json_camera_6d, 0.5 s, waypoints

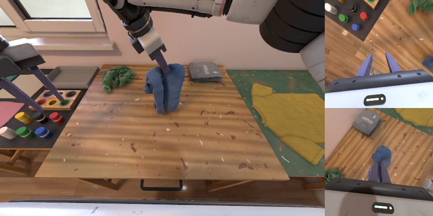R 11 -149 441, 38 32 87, 41 78 -47, 8. L -359 -18 373, 0 64 77, 71 -54 45, 49. Base. Camera 1306, 0 -63 -77
{"right": {"position": [0.011, -0.149, 0.441], "rotation": [0.829, -0.537, -0.158, 0.415, 0.779, -0.471], "gripper": 0.008}, "left": {"position": [-0.359, -0.018, 0.373], "rotation": [-0.702, -0.549, 0.455, 0.713, -0.541, 0.446], "gripper": 0.049}, "base": [0.000, 0.000, 0.000]}

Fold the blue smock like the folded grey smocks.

{"right": {"position": [-0.021, -0.149, 0.434], "rotation": [0.673, -0.740, 0.004, 0.682, 0.618, -0.391], "gripper": 0.004}, "left": {"position": [-0.359, -0.018, 0.372], "rotation": [-0.701, -0.549, 0.455, 0.713, -0.541, 0.446], "gripper": 0.049}, "base": [0.000, 0.000, 0.000]}
